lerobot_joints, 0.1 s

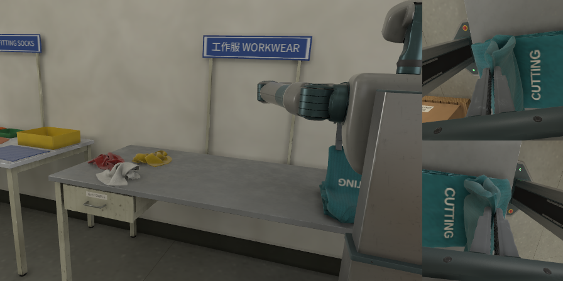R joints 125 21 -130 118 -49 60 156, 431 -104 1091, -31 0 -95, -95 -1 31, 6. L joints 91 32 -86 118 110 -94 -2, 430 106 1090, -31 0 -95, 95 1 -31, 6. Torso joints 795. Base. Camera -936 291 1375, 94 28 -22, 30 -95 5
{"right_j1.pos": 124.7, "right_j2.pos": 21.4, "right_j3.pos": -130.4, "right_j4.pos": 118.0, "right_j5.pos": -48.9, "right_j6.pos": 60.1, "right_j7.pos": 156.5, "right_grip.pos": 5, "left_j1.pos": 90.9, "left_j2.pos": 32.0, "left_j3.pos": -86.5, "left_j4.pos": 118.4, "left_j5.pos": 110.3, "left_j6.pos": -94.1, "left_j7.pos": -1.8, "left_grip.pos": 5, "t1.pos": 794.6, "forward.pos": 0.0, "left.pos": 0.0, "turn_left.pos": 0.0}

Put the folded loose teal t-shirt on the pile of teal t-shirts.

{"right_j1.pos": 121.1, "right_j2.pos": 20.5, "right_j3.pos": -131.2, "right_j4.pos": 113.2, "right_j5.pos": -49.4, "right_j6.pos": 61.0, "right_j7.pos": 153.5, "right_grip.pos": 3, "left_j1.pos": 88.7, "left_j2.pos": 31.5, "left_j3.pos": -87.6, "left_j4.pos": 113.6, "left_j5.pos": 108.4, "left_j6.pos": -94.5, "left_j7.pos": -6.2, "left_grip.pos": 3, "t1.pos": 794.6, "forward.pos": 0.0, "left.pos": 0.0, "turn_left.pos": 0.0}
